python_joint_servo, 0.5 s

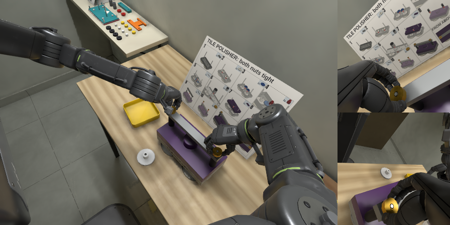R joints 63 23 -90 54 114 -71 -103, 507 -100 169, 0 0 -100, -55 83 0, 23, tips 13 22 104, 20 57 105, 5 58 104, -8 36 47, -18 35 43. L joints 37 33 -71 101 9 -77 80, 497 113 169, 0 0 -100, -98 -21 0, 22, tips 14 -21 104, 20 -56 105, 5 -56 105, -9 -36 48, -18 -35 43. Torso joints 941. Base. Camera 213 -239 724, 38 49 -79, 80 -60 0
right.servo_j([1.102, 0.394, -1.576, 0.947, 1.998, -1.238, -1.806])
right.gripper.move(0.023)
right.move_thumb(0.013, 0.022, 0.104)
right.move_index(0.020, 0.057, 0.105)
right.move_middle(0.005, 0.058, 0.104)
right.move_ring(-0.008, 0.036, 0.047)
right.move_little(-0.018, 0.035, 0.043)
left.servo_j([0.652, 0.567, -1.240, 1.759, 0.152, -1.344, 1.400])
left.gripper.move(0.022)
left.move_thumb(0.014, -0.021, 0.104)
left.move_index(0.020, -0.056, 0.105)
left.move_middle(0.005, -0.056, 0.105)
left.move_ring(-0.009, -0.036, 0.048)
left.move_little(-0.018, -0.035, 0.043)
torso.move(0.941)
base.move(0.000, 0.000, 0.000)

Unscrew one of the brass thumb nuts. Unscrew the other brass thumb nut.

right.servo_j([1.098, 0.501, -1.596, 1.136, 1.967, -1.043, -1.602])
right.gripper.move(0.026)
right.move_thumb(0.013, 0.020, 0.104)
right.move_index(0.020, 0.059, 0.105)
right.move_middle(0.005, 0.059, 0.105)
right.move_ring(-0.009, 0.035, 0.047)
left.servo_j([0.695, 0.616, -1.266, 1.767, 0.275, -1.225, 1.230])
left.gripper.move(0.025)
left.move_thumb(0.014, -0.019, 0.104)
left.move_index(0.020, -0.058, 0.105)
left.move_middle(0.005, -0.057, 0.105)
left.move_ring(-0.008, -0.036, 0.047)
torso.move(0.942)
